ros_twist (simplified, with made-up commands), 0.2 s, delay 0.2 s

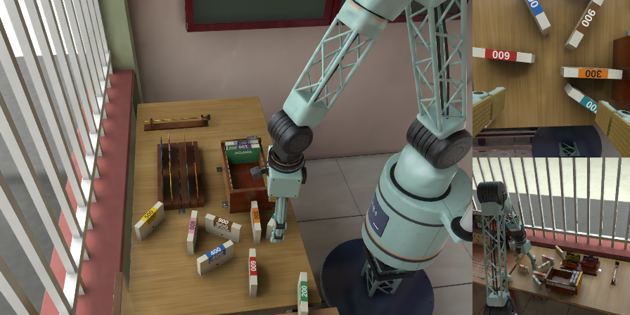R 552 120 168, 1 -3 -100, -16 -99 3, 137. Base. Camera 798 876 1156, -12 -71 -69, -99 14 2

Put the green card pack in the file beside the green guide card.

twist: {linear: {x: -0.057, y: 0.247, z: -0.036}, angular: {x: 0.03, y: 0.02, z: -0.13}}
gripper: {position: 0.137}
cmd_vel: {linear: {x: 0.000, y: 0.000}, angular: {z: 0.00}}
